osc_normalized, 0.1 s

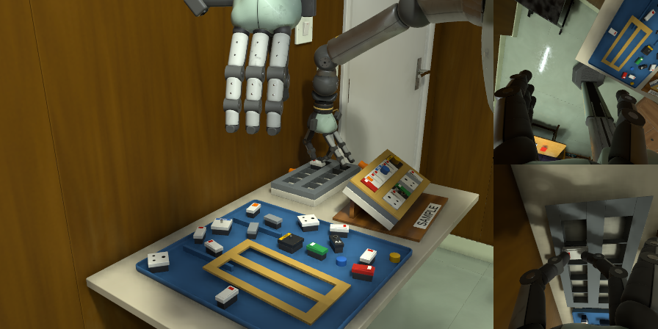R 477 -646 71, 6 -2 -100, -92 39 -6, 17, tips 0 -19 145, 23 101 130, 0 16 145, -23 101 130. L 417 246 457, 0 0 -100, 0 -100 0, 126, tips 0 76 145, 23 -74 147, 0 -74 147, -23 -74 147. Base. Camera 278 814 598, 27 -90 -35, -96 -28 -2

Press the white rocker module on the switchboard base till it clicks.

[0.000, 0.008, -0.010, 0.000, 0.000, 0.000, 0.73, 0.000, -0.002, -0.008, 0.000, 0.000, 0.000, 0.000, 0.000, 0.000, 0.000, 0.000, 0.000, 0.000, 0.003, -0.001, 0.000, 0.000, 0.000, -1.00, 0.000, 0.000, 0.000, 0.000, 0.000, 0.000, 0.000, 0.000, 0.000, 0.000, 0.000, 0.000, 0.000, 0.000, 0.000]
